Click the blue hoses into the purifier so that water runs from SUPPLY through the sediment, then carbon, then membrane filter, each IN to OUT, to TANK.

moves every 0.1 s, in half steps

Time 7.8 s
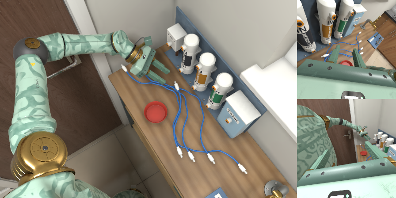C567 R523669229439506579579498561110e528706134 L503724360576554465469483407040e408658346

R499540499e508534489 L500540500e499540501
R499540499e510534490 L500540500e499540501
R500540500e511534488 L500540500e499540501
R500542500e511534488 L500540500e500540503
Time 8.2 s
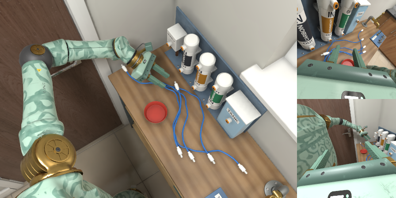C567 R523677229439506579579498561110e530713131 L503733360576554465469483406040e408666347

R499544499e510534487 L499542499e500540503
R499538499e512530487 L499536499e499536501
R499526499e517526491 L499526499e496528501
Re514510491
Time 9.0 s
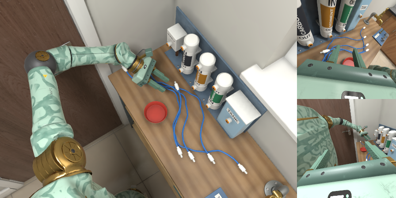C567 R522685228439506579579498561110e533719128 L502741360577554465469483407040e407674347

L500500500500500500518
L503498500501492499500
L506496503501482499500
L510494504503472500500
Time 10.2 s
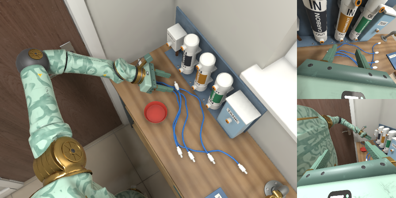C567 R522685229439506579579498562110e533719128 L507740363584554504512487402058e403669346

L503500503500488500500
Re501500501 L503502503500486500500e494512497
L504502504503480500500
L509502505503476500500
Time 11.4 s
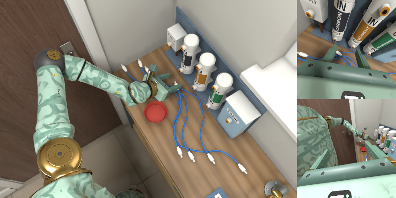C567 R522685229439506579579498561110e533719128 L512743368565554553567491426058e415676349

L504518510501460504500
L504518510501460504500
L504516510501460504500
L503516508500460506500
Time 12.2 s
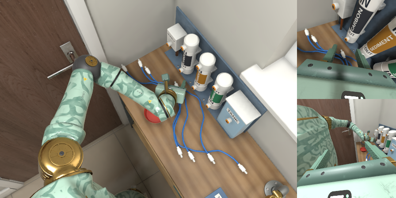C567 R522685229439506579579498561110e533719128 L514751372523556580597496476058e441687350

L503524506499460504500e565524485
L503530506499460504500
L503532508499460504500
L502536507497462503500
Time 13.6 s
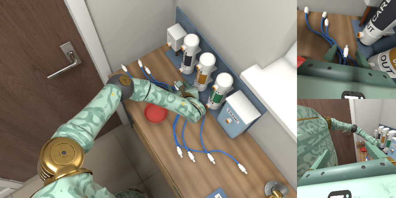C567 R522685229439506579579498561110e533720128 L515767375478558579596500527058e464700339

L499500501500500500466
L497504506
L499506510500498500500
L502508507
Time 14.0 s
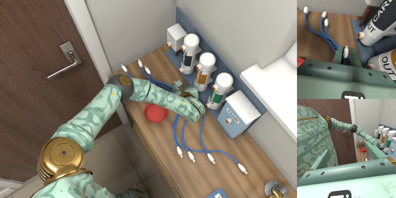C567 R522685229439506579579498561110e533720128 L515767376478558579596500527024e464700339

L500508503500498500500
L499510499
L499510499
L500510500
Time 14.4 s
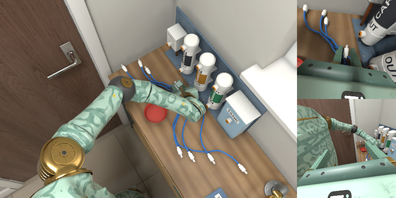C567 R522685229439506579579498561110e533720128 L515770376477557579596500528024e465701338

L500510500
L500508500
L499506499
L499506499
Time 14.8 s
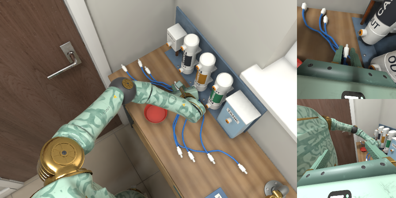C567 R522685229439506579579498561110e533720128 L515771376477557579596500528024e466702337

L500498500
hold
hold
hold
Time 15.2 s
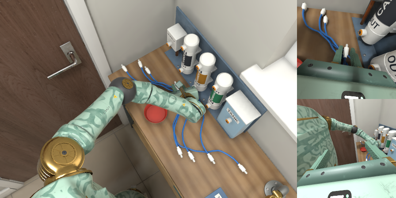C567 R522685229439506579579498561110e533720128 L515771376477557579596500528024e466702337

hold
hold
L499500499500500500476
hold
hold
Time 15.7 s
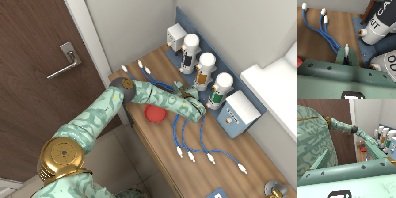C567 R522685229439506579579498561110e533720128 L515771376477557579596500528014e466702337

hold
hold
hold
L486476497500502500500
L472450495500504500500
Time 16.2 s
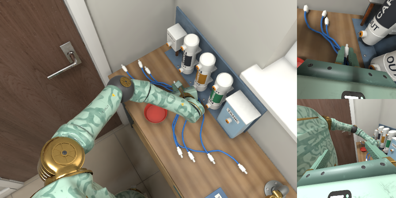C567 R523685229439506579579498561110e533720128 L513768376478557579596500527014e464701338

L450430497500510500500
L434424500500516500500
L418424507501524501500
L412432510501528501500
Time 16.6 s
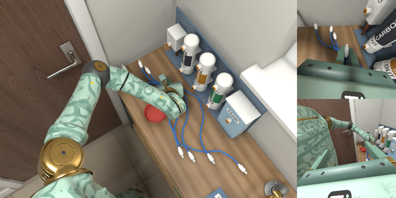C567 R522685229439506579579498562110e533720128 L499753376489558581599500513014e445692348

L415442513501534501500
L424450516500538500500
L437460517500540500500
L449470515501540501500
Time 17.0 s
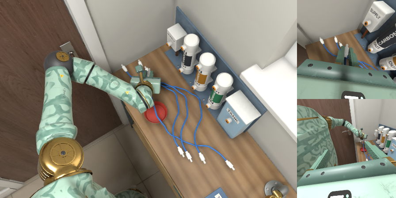C567 R522685229439506579579498562110e533720128 L484744379511558581599501486014e419680350

L466478512503540500500
L478482512501540499500
L490490510500540500500
L500496508500540500500
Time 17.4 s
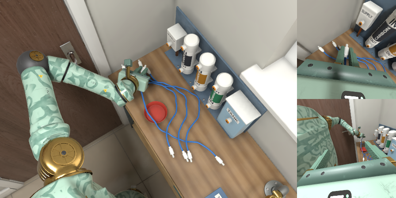C567 R522685229439506579579498562110e533720128 L480741381533557575591502459014e403671346

L514504508500542500500
L526508508500542500500
L540516508500540500500
L555524506500540500500
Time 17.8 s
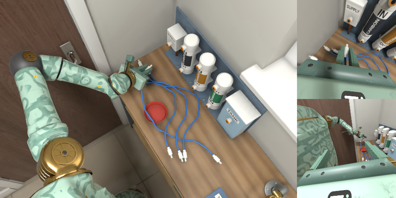C567 R522685229439506579579498561110e533720128 L487744382553557563575502434014e399669344

L572536506500540500500
L582546504500538500500
L585560504500532500500
L578566503500524500500
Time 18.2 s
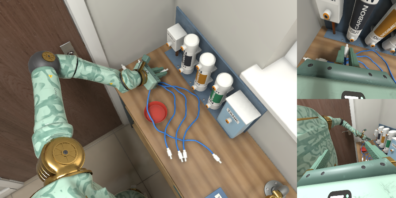C567 R522685229439506579579498561110e533720128 L503755384567558547556503417014e409676348

L557564505499514499500
L533552504499506499500e547532506
L514530503e530516504
L507510501
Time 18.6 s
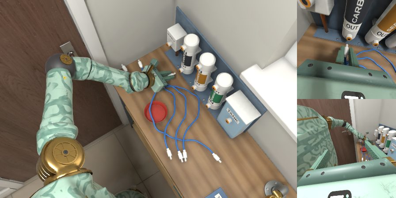C567 R522685229439506579579498561110e533719128 L509764384569557544552503415014e419683349

L501502499500500500500
hold
hold
hold
L507494501
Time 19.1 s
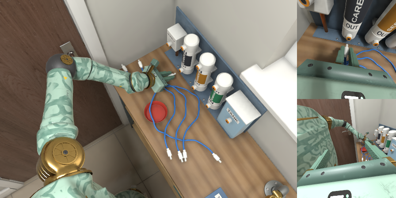C567 R522685229439506579579498561110e533719128 L510764384569557544552503415014e419683349

L511492503
L516492504
L514494505
L511496505
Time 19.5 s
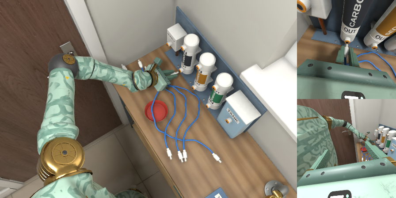C567 R522685229439506579579498561110e533720128 L513762385569557544552503415014e421683350

L509498505
L509498505
L509500505
L506500503
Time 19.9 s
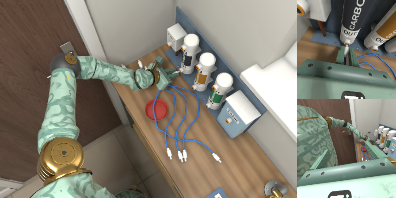C567 R522685229439506579579498562110e533719128 L514762386569557544552503415014e423683350

hold
hold
L504500501
L507500504
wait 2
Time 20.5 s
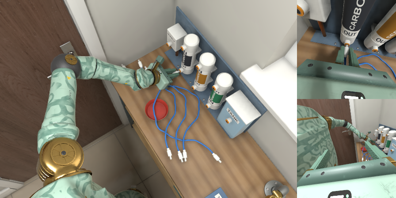C567 R522685229439506579579498562110e533719128 L514762387569558544552503415014e423684350

hold
L513500507
L521500510
L524500512
L524498512
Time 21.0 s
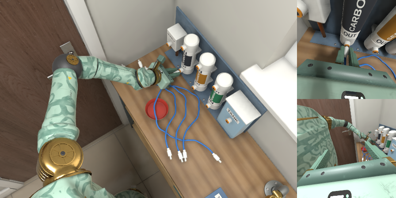C567 R522685228439506579579498562110e533719128 L516762387569558544552503415014e425684350

L527498515
L529500516
L527500515
L521498512
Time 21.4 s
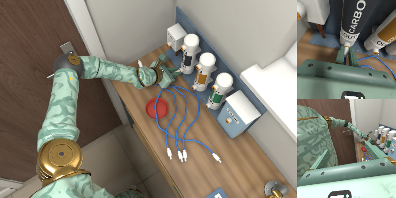C567 R522685228439506579579498562110e533719128 L517762388568559544552503415014e426684350

L513498507
L506498500
L501498499
L499498496
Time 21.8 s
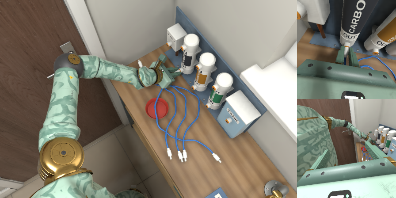C567 R522685229439506579579498561110e533720128 L517762388568558544552503415014e425684350

hold
hold
hold
L500498494500502500540
L499498496500502500540
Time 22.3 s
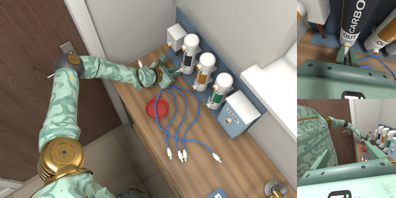C567 R522685229439506579579498561110e533719128 L517762388569558544552503415014e425684350

L499498496500500500540
L499498499501500499514
hold
hold
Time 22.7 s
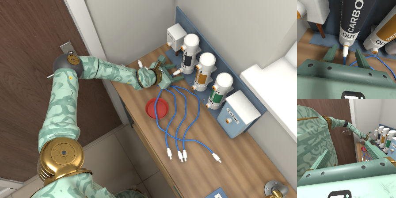C567 R522685229439506579579498561110e533719128 L517762387569557544552503414058e424684350

L487492496500496500500
L467478491500492500500
L449470490499484501500
L443470495499472501500
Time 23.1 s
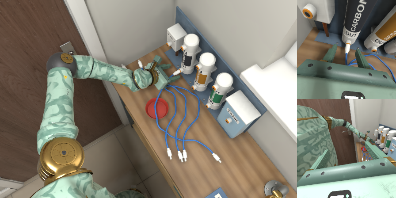C567 R522685229439506579579498562110e533719128 L510759386566557548557503418058e419681350

L445476502500464500500
L449482509501462501500
L452488515500462503500
L455492518499462501500
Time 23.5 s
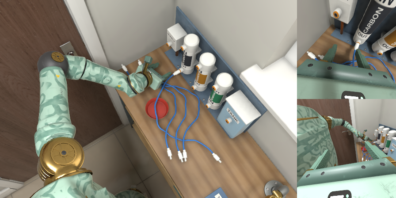C567 R522685229439506579579498562110e533720128 L500755388551558564576504436058e415678349

L457494519500460500500
L458496521500460500500
L459500522500462500500
L459502525499462501500
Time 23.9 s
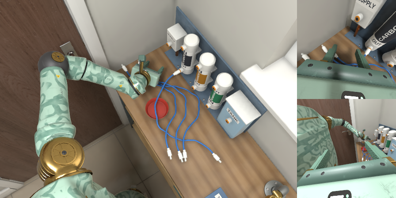C567 R522685229439506579579498561110e533720128 L491754392532558575591503459058e415679349

L461504523500462500500
L462506525499460499500
L459510528499460499500
L461514529499460499500
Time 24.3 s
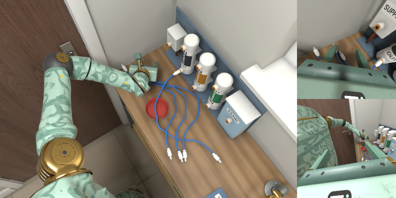C567 R522685229439506579579498561110e533719128 L483755397510559580599502486058e418681350

L461518529500462500500
L462524530500464497500
L467532529500470497500e531514502
L476536524499478499500
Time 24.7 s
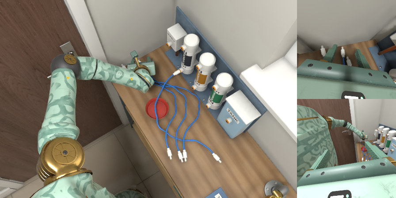C567 R522685229439506579579498561110e533719128 L475761404490559580599500512058e424684350

L488528516500488500500
L493516507
hold
hold
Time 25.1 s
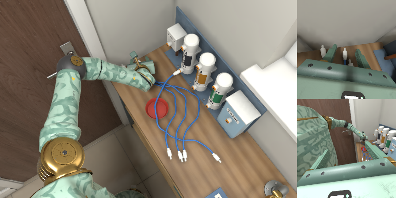C567 R522685229439506579579498561110e533720128 L473764406486559580598500517058e427686350

hold
hold
L500506500500494500462
L499514501500488500500
L499520501500484500500
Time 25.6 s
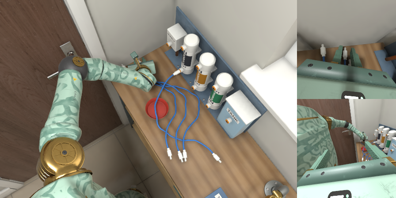C567 R522685229439506579579498561110e533720128 L473766406483559579598500521020e429687350

L499520501500482500500
L497516500500486500500
L499512499500490500500
L500510500500494500500
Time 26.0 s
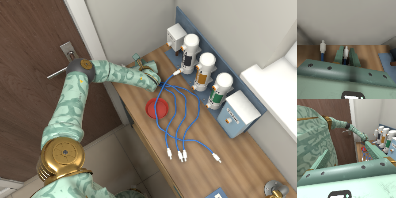C567 R522685229439506579579498561110e533720128 L473769407475559577595500531020e433690349

L500510500
L500510500
L499510499
L496508499
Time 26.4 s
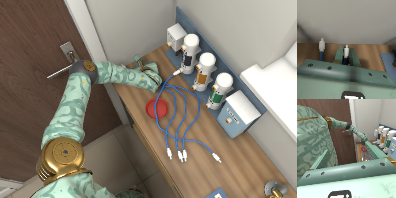C567 R522685229439506579579498561110e533720128 L473772407474559577595500532020e435692349

L493504499
L491500497
L491498497
L494498497
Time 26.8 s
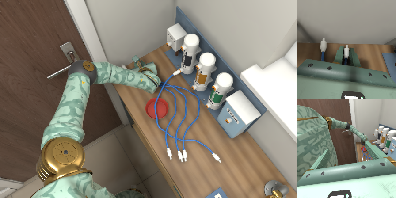C567 R522685229439506579579498561110e533720128 L471772406474559577595500532020e434692349

hold
hold
hold
L500502500
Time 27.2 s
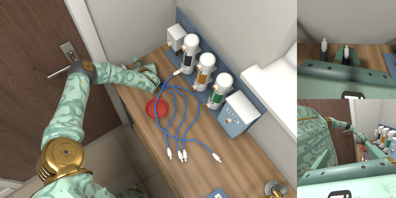C567 R522685229439506579579498561110e533720128 L471772406474559577595500532020e434692349

L500506500
L500510500
L500512500
L500500500
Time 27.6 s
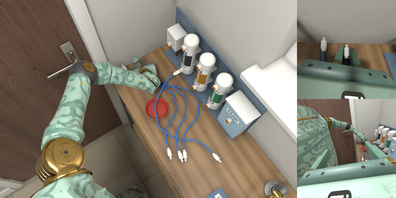C567 R522685228439506579579498561110e533719128 L471773406474558577595500532020e435693348

hold
hold
hold
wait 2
L499498499
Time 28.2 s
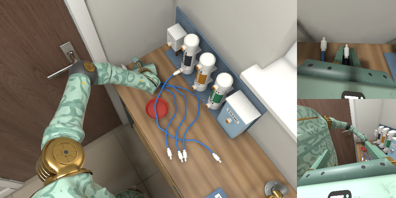C567 R522685229439506579579498561110e533720128 L471773406474558577595500532020e434693348

L500496497
L501496496
L501498496
L500500497
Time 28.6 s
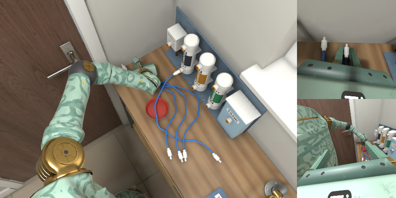C567 R522685229439506579579498561110e533720128 L472773405474559577595500532020e434692348

L500502497
hold
L500500500
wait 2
L499500499500500500480
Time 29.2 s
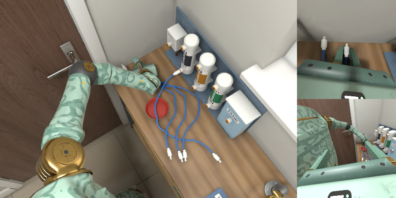C567 R522685229439506579579498561110e533720128 L472773405474559577595500532020e434693348

hold
hold
hold
hold
hold
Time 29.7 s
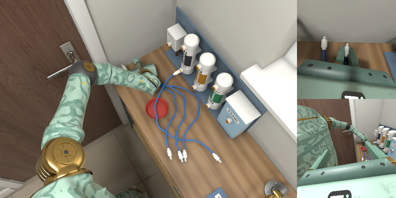C567 R522685229439506579579498561110e533720128 L472773405474558577595500532014e434693348

L500472500
L501442499499502499500
L506414494497510500500
L510400487496518501500
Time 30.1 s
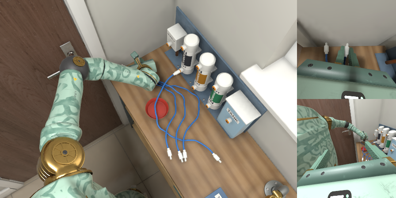C567 R522685229439506579579498562110e533720128 L472761404478560577596500528014e429687350

L517396483494526503500
L521402478493532504500
L524414476493536504500
L526426473493538504500
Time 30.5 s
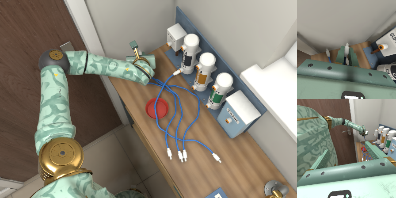C567 R522685229439506579579498562110e533720128 L477742399494563577600504505014e416677350

L526442473496538504500
L528450474497540506500
L528456474499540504500
L529460473499540504500
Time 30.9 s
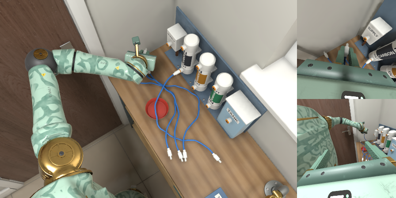C567 R522685229439506579579498562110e533720128 L483732394513565575597508477014e408672348

L528466474501538504500
L531468477503538503500
L532472475503540503500
L534474477503540503500
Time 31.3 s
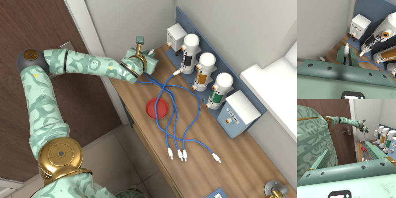C567 R522685229439506579579498562110e533720128 L489726389531564570586511451014e403669346

L535476478504540501500
L538478478506538500500
L539482479506538497500
L542484482506538497500
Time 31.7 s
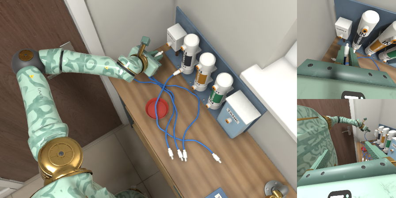C567 R522685229439506579579498562110e533720128 L497721385550562561570514430014e401668345

L546484489507538496500
L552486495507534496500
L552490503506526497500
L547496509503516497500
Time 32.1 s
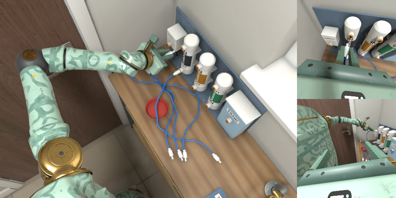C567 R522685229439506579579498561110e533720128 L508719384563558551553516417014e403669346

L528498508501508499500
hold
hold
hold
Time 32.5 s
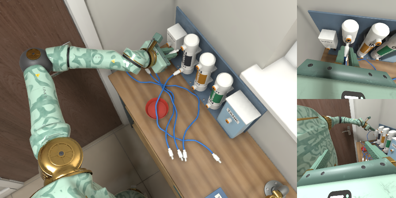C567 R522685229439506579579498561110e533720128 L510719385564558550551516416014e406670347

hold
hold
hold
hold
L507498501
